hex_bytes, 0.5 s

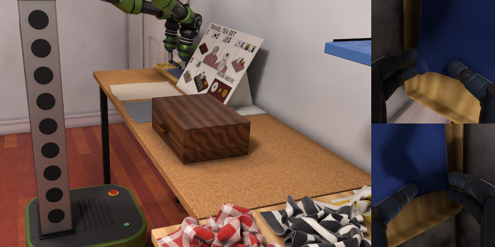R 68 444 1848, 44 87 24, 82 -49 29, 37, tips 0 -28 146, 12 26 146, -12 26 147. L 4 443 2017, 48 87 12, -81 49 -32, 36, tips 0 27 145, 12 -26 146, -12 -26 146. Base. Camera 1263, 1 35 94, 100 -3 0

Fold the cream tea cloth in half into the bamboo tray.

8038637F87DA809801B648008008008008008008008008007FF79A7FF82A800803B5E800800800800800800800800800800800800
